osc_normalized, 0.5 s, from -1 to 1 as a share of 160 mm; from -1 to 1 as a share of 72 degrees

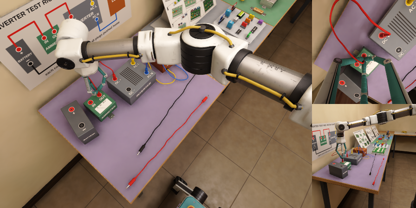R 728 -97 101, 0 0 -100, -99 -14 0, 1, tips 0 -8 199, 5 3 199, -6 4 199. Base. Camera 267 91 819, 28 -37 -88, -76 -65 3

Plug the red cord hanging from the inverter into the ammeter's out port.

[-0.004, 0.000, -0.135, 0.000, 0.000, 0.000, 0.76, 0.000, 0.033, -0.015, -0.036, -0.022, -0.025, 0.038, -0.022, -0.023, 0.000, 0.000, 0.000]
